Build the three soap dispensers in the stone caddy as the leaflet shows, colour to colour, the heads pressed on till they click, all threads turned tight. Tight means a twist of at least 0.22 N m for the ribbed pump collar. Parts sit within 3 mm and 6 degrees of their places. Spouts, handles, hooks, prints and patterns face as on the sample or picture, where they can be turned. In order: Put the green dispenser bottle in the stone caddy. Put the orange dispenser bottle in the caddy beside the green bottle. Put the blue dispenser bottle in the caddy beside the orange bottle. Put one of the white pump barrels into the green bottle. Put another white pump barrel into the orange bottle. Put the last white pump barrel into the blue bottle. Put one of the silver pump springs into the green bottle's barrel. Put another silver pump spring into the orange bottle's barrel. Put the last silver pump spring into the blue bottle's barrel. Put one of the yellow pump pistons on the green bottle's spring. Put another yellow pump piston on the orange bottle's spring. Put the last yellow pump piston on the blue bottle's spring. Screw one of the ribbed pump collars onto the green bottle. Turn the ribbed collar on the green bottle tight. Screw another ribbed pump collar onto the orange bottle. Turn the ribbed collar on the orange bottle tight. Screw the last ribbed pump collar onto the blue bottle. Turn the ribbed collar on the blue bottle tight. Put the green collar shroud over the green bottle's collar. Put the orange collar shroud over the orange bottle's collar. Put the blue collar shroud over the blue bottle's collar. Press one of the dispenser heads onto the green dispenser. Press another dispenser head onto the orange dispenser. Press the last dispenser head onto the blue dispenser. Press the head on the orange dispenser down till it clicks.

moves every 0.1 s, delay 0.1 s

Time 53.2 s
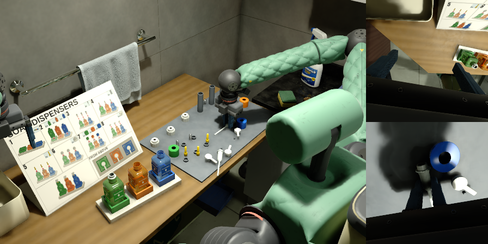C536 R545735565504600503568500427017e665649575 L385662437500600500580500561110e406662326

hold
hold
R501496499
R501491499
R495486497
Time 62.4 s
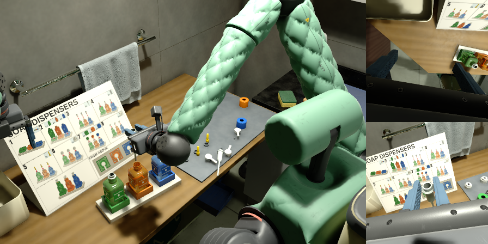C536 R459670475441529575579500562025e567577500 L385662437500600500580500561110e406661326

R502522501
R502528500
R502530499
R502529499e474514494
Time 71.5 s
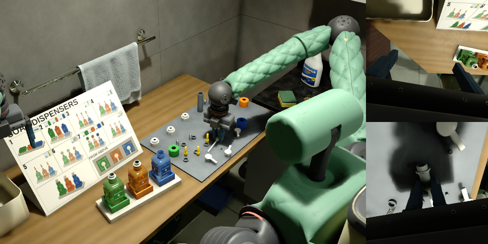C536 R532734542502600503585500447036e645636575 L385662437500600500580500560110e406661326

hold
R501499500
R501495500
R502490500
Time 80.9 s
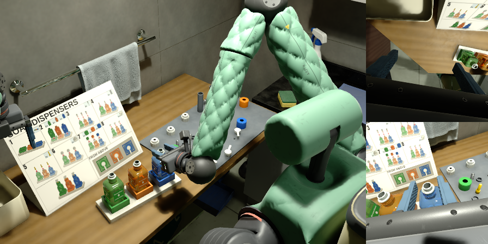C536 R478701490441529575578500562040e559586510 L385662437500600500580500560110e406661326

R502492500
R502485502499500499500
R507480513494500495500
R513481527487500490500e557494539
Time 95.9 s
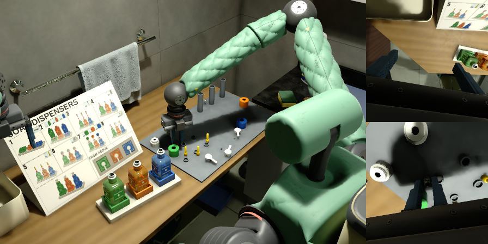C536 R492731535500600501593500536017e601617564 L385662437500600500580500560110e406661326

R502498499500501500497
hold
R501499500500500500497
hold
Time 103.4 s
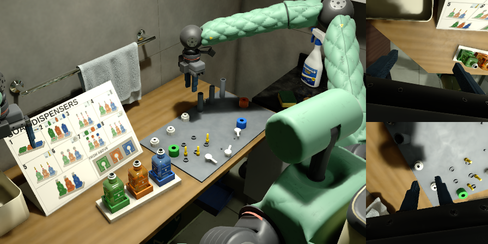C536 R509694579500600500551500414032e634618566 L385662437500600500580500561110e406661326

R527507556500521500500e515531516
R526517554500520500500e510526513
R523526549501519500500e508533516
R518537537501515499500e503536518
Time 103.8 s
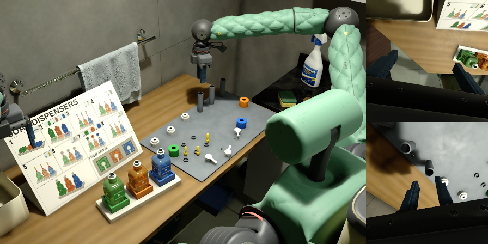C536 R519701602500600500523500403032e642630573 L385661437500600500580500560110e406662326

R514547526500510500500e498530514
R507545514500505500500
R503536505501502500500
R501525500
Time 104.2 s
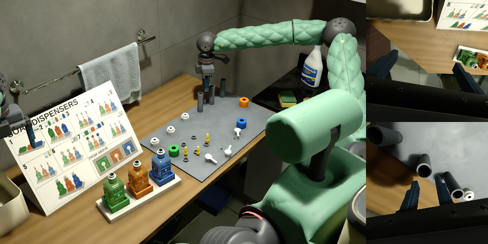C536 R523720609500600500514500401032e643640577 L385662438500600500580500560110e406662326

R501514499
R502507499
hold
hold
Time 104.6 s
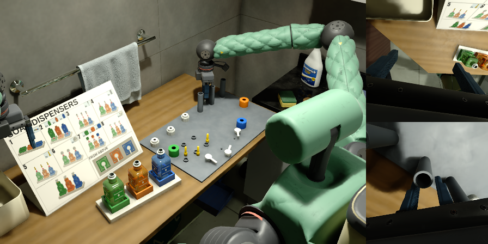C536 R523725609500600500514500401032e643642577 L385661437500600500580500560110e406662326

hold
R500504499
R500510498
R501512498499500501500
R501509499e495513506
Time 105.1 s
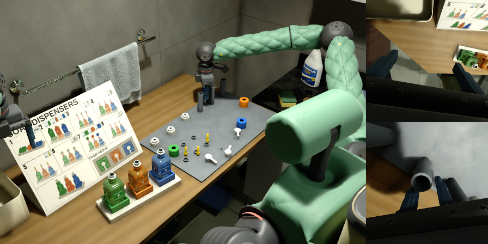C536 R522728609500600500514500401032e643643578 L385662437500600500580500560110e406662326

R501508500e495517507
R502505500e495515506
R502502500e495510504
hold
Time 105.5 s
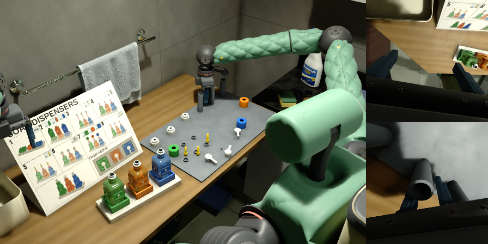C536 R522731609500600499514499401032e644648580 L385662437500600500580500560110e406662326

R501499500
hold
R501499500500500500497
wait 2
R502499499500500500497
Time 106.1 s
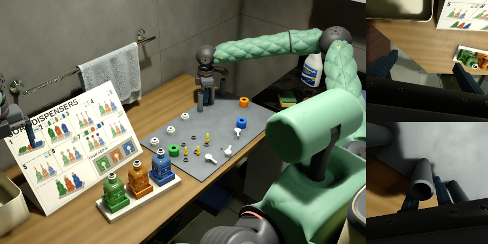C536 R522731609500600499514499401029e643648580 L385662437500600500580500560110e406662326

hold
R501499500500500500497
hold
R501499500500500500497
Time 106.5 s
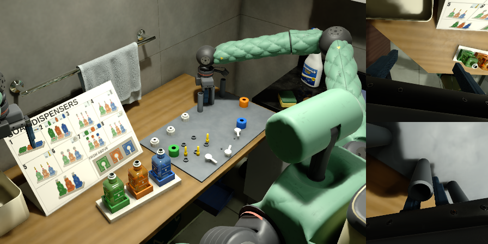C536 R522731609500600499514499401023e643648580 L385662437500600500580500560110e406662326

hold
R502498500500500500497
hold
R501499499500500501497
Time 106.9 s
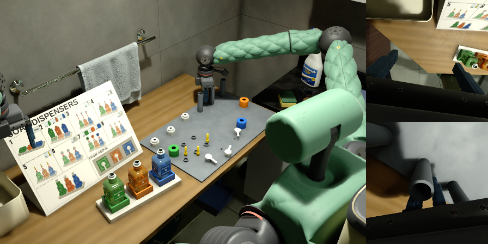C536 R523731609500600499514499401017e643648580 L385662437500600500580500560110e406662326

R501499499
R501499500500500500497
hold
R501499500500500500497
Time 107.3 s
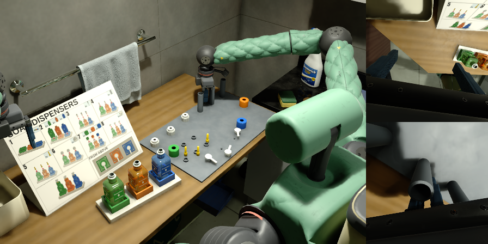C536 R522731609500600499514499401012e643648580 L385661437500600500580500561110e406662326

hold
hold
R502497499
R501492499
R501484500
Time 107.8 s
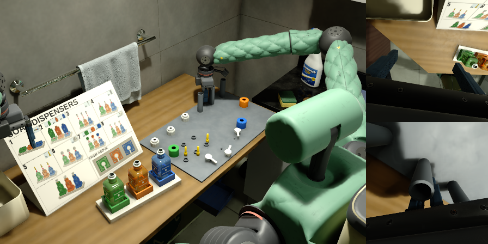C536 R523730609500600499514499401011e644648580 L385662437500600500580500560110e406662326

R501469499
R500456497500499500500e496485495
R498446491501496500500e494480493
R496442483500493500500e493479493
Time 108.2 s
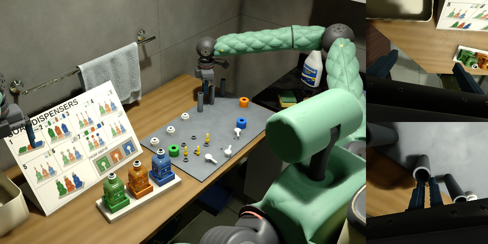C536 R522713607500600500516500401011e645641577 L385662437500600500580500561110e406662325

R492445472500488500500e491480493
R488453462500484500500e487482494
R485466454500480500500e484486496
R482475447500477500500e480488497
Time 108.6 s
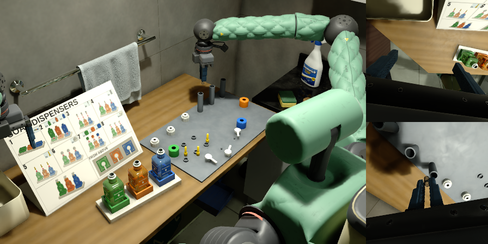C536 R517695595500600500534500406011e642633574 L385662437500600500580500561110e406662326

R482487444500476500500e477492499
R481493441499475500500e474494500
R481496440499475500500e472495500
R480497439500475500500e468495500
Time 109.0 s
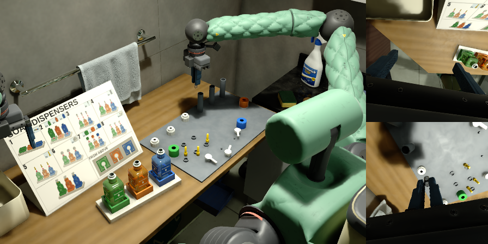C536 R509689570500600500566500424011e634629573 L385662437500600500580500561110e406661326

R481497442500475500500e467496499
R480497441499475500500e464495498
R481497441499475500500e462496498
R481497441499475500500e460496497
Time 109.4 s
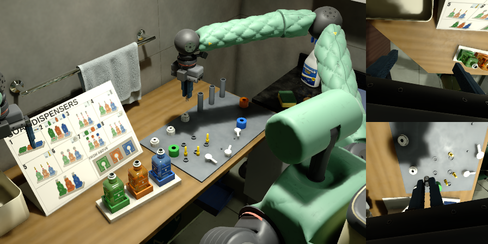C536 R499689545500600500589500454011e621625571 L385662437500600500580500561110e406661326

R481497442499475500500e458497495
R480497440499475500500e455497493
R480496440500475501500e453498492
R481497441500475501500e452500491
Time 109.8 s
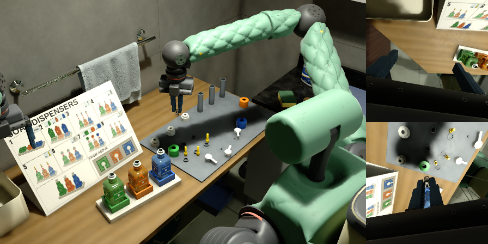C536 R490688519501600500599499490011e604622568 L385662437500600500580500560110e406661326

R482498443499475500500e452501489
R483499446499477500500e452502488
R485502453499480500500e457504489
R489506465499485501500
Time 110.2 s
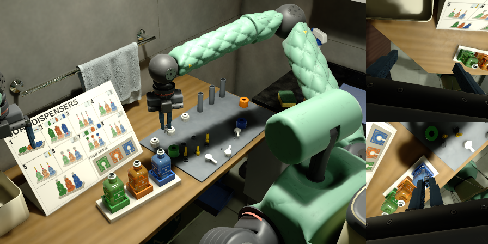C536 R482688495501600500597499525011e586622563 L385662437500600500580500560110e406661326

R495509480500492501500
R499508492500497500500
R501505498
hold
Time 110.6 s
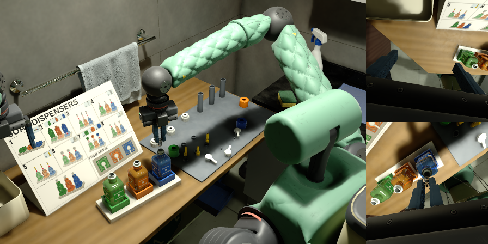C536 R479692488501600500593499536011e580623562 L385661437500600500580500560110e406661326

hold
hold
R502500500
R502502501500500501500
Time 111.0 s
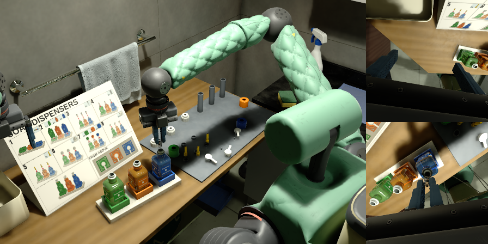C536 R479692488501600500593500536011e580624562 L385662437500600500580500561110e406661326

R502504501
R502505501
R502504500
R501504500
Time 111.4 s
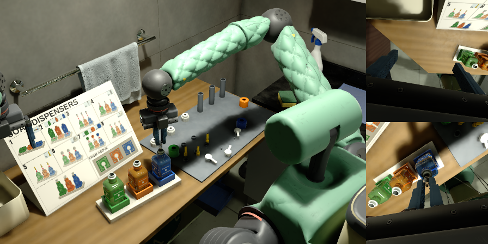C536 R479694488500600499593500536011e581625563 L385662437500600500580500560110e406661326

R501504500
R502505500
R502505499
R502504499
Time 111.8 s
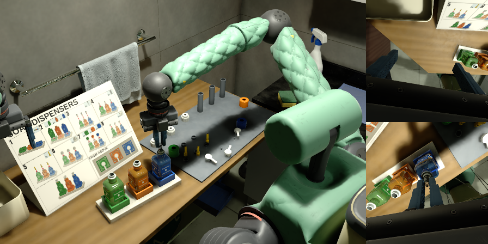C536 R479697488500600500593500536011e580626563 L385662437500600500580500561110e406661326

R502504500
R501504500
R501505500e494503499
R501505500
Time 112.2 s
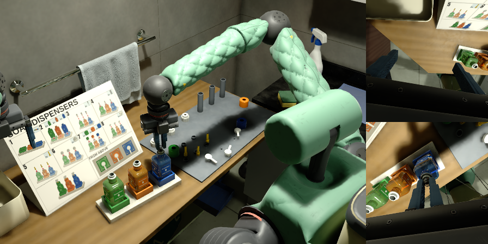C536 R479699488500600500593500536011e579627563 L385662437500600500580500560110e406661326

R502503500
hold
R501499500
hold
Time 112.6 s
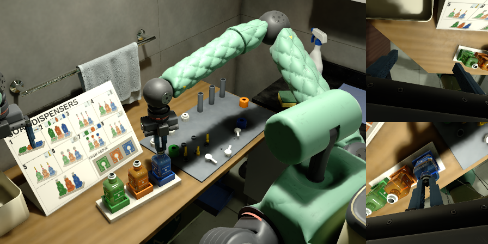C536 R479701488500600500593500536011e579627564 L385662437500600500580500560110e406661326

hold
R502499499500500500521
hold
hold
R501498500
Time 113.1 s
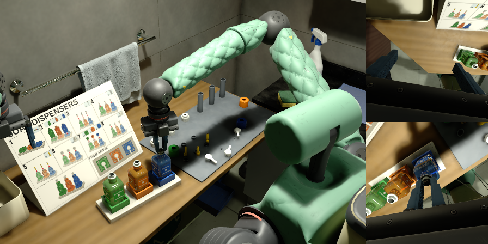C536 R479701488500600500593500536032e579627564 L385662437500600500580500560110e406661326

hold
hold
R501497500
R502491500
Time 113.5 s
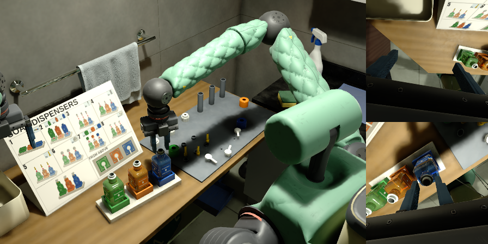C536 R479700488500600500593500536032e579627563 L385662437500600500580500560110e406661326

R506486504
R516485514
R526493525e529505513
R534508533e536512518
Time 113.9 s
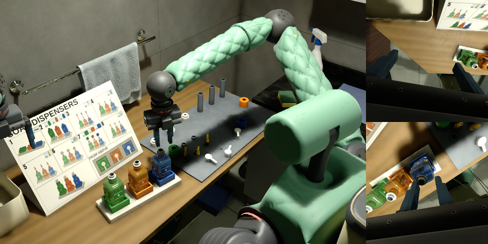C536 R485696494500600500593500536032e588626566 L385662437500600500580500560110e406661326

R537521537e539520521
R538528538e540524521
R537529537e540525519
R536528534e538525516
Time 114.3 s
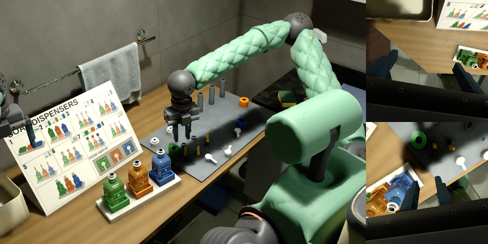C536 R500707510500600499593500536032e608635575 L385661438500600500580500561110e406661326

R532527530501500500500e534524514
R525525523e524521510
R516521516e514517507
R508516508e503512504
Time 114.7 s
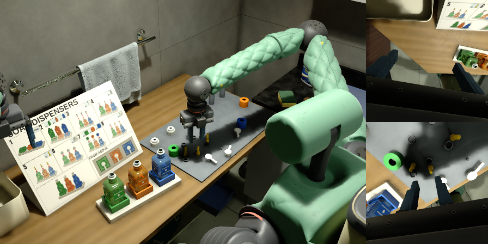C536 R511718520500600500593500536032e621643579 L385661437500600500580500561110e406661326

R503510503
R502503500
hold
hold
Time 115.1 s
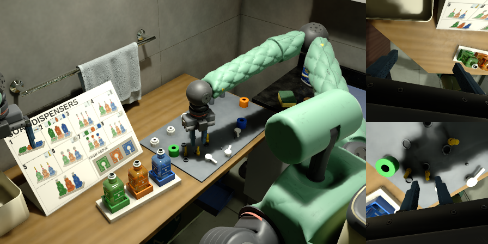C536 R512721521500600500593500536032e621644580 L385662437500600500580500560110e406661326

hold
R501505500
R502511500
R502514501
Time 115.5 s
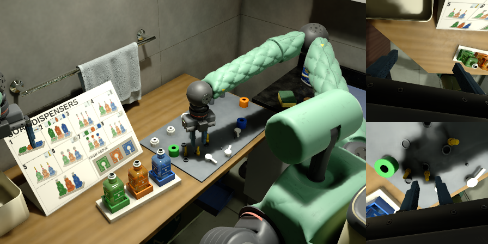C536 R512724521500600500593500536032e621646580 L385662437500600500580500560110e406661326

R501513501
R501512499
R501508499
R501504500500500500500
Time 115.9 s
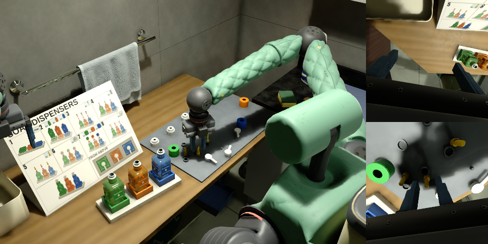C536 R512729521500600500593500536032e620649581 L385662437500600500580500560110e406661326

hold
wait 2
R502498499500500500493
hold
R501499500
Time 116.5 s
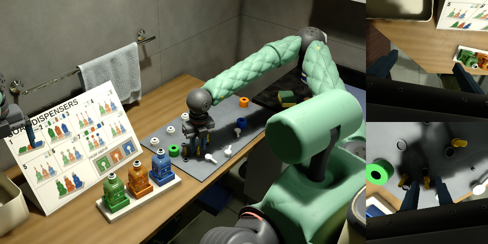C536 R512730521500600500593500536032e620649581 L385662437500600500580500560110e406661326

hold
R501499500500500500493
hold
R501499500500500501493
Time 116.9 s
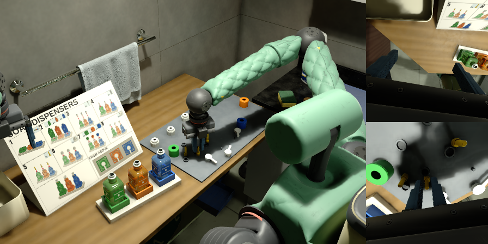C536 R512730521501600500593499536018e619649581 L385662437500600500580500560110e406661326

hold
R502498500500500500496
R502498499
R501499499500500500497
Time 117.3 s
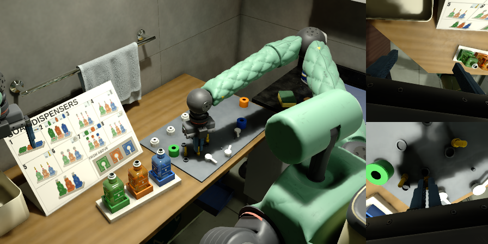C536 R512730521500600500593500536007e620649581 L385662437500600500580500560110e406661326

hold
R501495500e497497499
R501488500
R501475499
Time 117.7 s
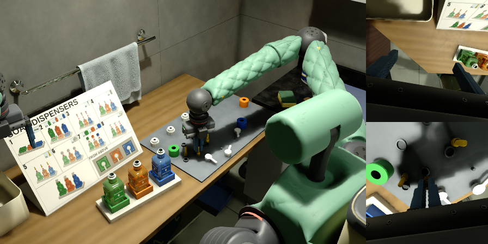C536 R512728521500600500593500536007e620647581 L385662437500600500580500560110e406661326

R499462498
R494451493e493477491
R486446485e483471488
R476448477e469472486
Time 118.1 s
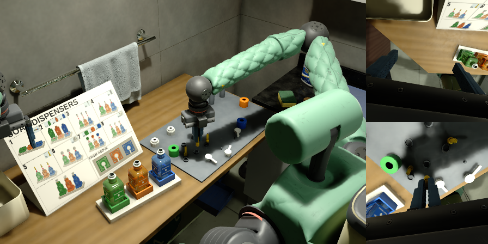C536 R510711519500600500593500536007e619638577 L385661437500600500580500561110e406661326

R467455470e457475485
R462466465e448478483
R459476461e443481480
R456482458e439486478
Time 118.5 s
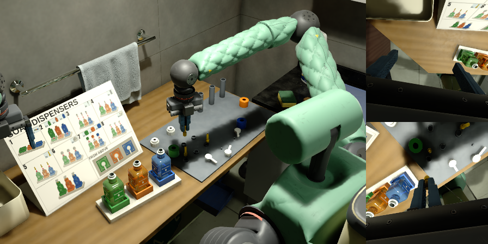C536 R495694506500600500593500536007e599626569 L385662437500600500580500561110e406661326

R455487457e438489476
R456488458e441491474
R456489457e441493471
R455489457e441495467
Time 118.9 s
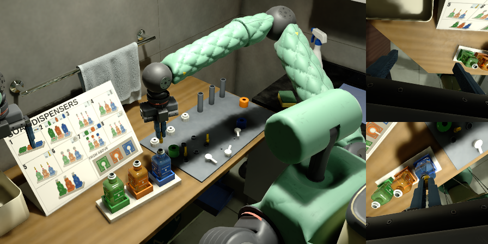C536 R474689488501600500593499536007e574621558 L385662437500600500580500560110e406661326

R455488459e445497466
R455489457e445499464
R457491459e448502464
R462499464e454505467
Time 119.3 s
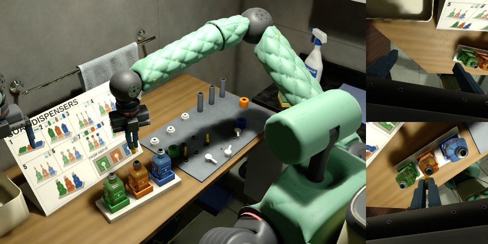C536 R454685469501600500593499536007e553618543 L385662437500600500580500560110e406661326

R471509472
R482514483
R494513494
R501509499
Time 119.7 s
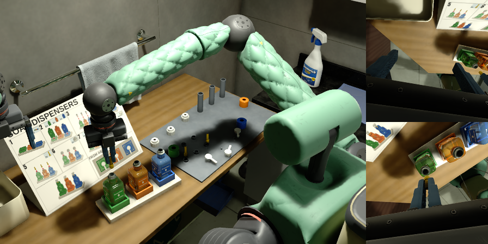C536 R443689459501600500593499536007e543621536 L385662437500600500580500560110e406661326

hold
hold
hold
hold
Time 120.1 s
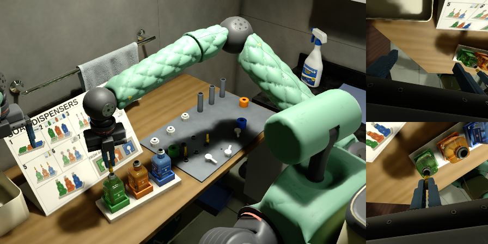C536 R443691459500600500593500536007e543621536 L385661437500600500580500560110e406661326

R501500501
R501502502
R501503503
R501503502
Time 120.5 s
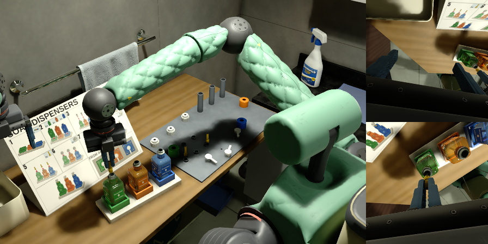C536 R443692460500600500593500536007e543622537 L385662437500600500580500561110e406661326

R501504502
R501504501
R502504501
R502504500
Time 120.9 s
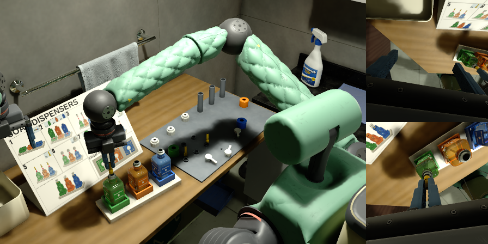C536 R442694460500600500593500536007e542623537 L385662437500600500580500560110e406661326

R502504500
R502504499
R501505500
R501505500
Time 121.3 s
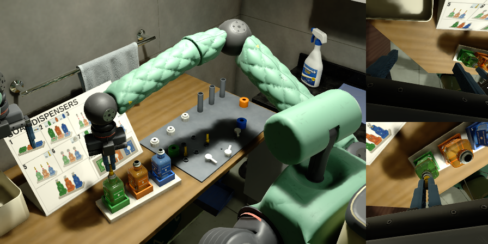C536 R443696460500600500593500536007e542624538 L385661437500600500580500560110e406661326

R502505500
R502506500
R501506500
R501504500
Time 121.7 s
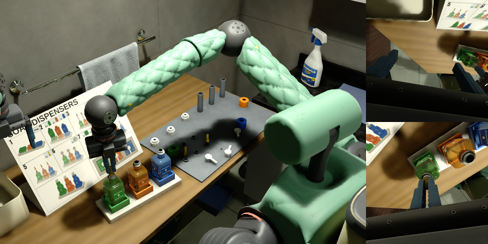C536 R443699460500600500593500536007e541625538 L385662437500600500580500560110e406661326

hold
hold
R501499500
hold
hold
R502499500
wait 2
R501498500
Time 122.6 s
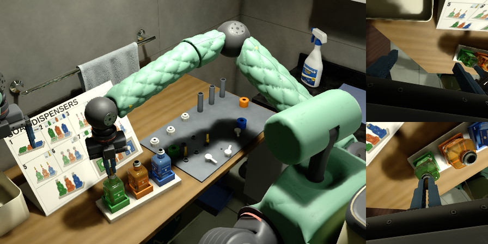C536 R443699460500600500593500536007e541625538 L385662437500600500580500560110e406661326

hold
R501499499500500500526
R502499499
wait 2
R501498500
